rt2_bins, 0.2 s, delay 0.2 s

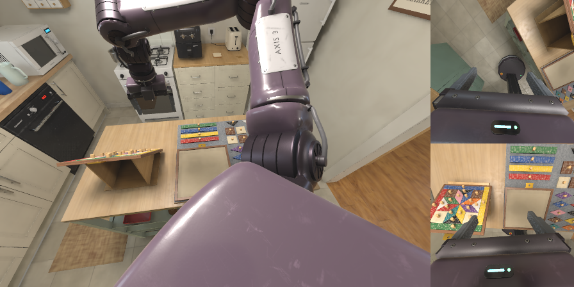R 517 -307 371, 9 -3 -100, -68 -73 -3, 110. L 510 223 452, 0 0 -100, 0 -100 0, 110. Base. Head -57 52. Camera 97 -63 720, 33 -51 -79, -84 -54 0

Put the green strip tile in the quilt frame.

0 128 124 126 126 129 142 0 128 128 128 128 128 128 0 128 128 128 128 128
